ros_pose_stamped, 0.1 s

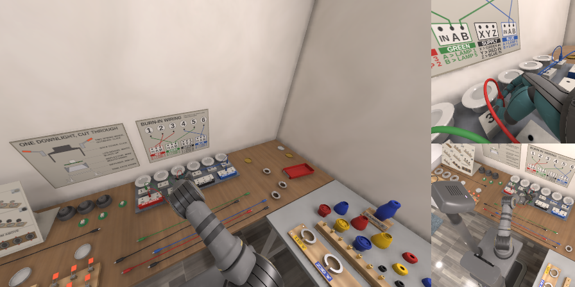R 698 48 54, 72 39 -58, 50 -87 5, 2, tips 17 28 91, 15 48 91, 5 38 53. Base. Camera 19 122 756, 75 -34 -57, -42 -91 0
pose: {position: {x: 0.6976, y: 0.0484, z: 0.0540}, orientation: {x: -0.855, y: -0.240, z: -0.449, w: 0.099}}
gripper: {position: 0.0015}
thumb: {thumb_x: 0.0168, thumb_y: 0.0285, thumb_z: 0.0908}
index: {index_x: 0.0154, index_y: 0.0476, index_z: 0.0913}
middle: {middle_x: 0.0052, middle_y: 0.0377, middle_z: 0.0529}
base: {forward: 0.0000, left: 0.0000, turn_left: 0.000}

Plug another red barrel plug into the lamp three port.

pose: {position: {x: 0.6961, y: 0.0504, z: 0.0426}, orientation: {x: -0.855, y: -0.240, z: -0.449, w: 0.101}}
gripper: {position: 0.0000}
thumb: {thumb_x: 0.0181, thumb_y: 0.0490, thumb_z: 0.0782}
index: {index_x: 0.0203, index_y: 0.0278, index_z: 0.0763}
middle: {middle_x: 0.0052, middle_y: 0.0377, middle_z: 0.0530}
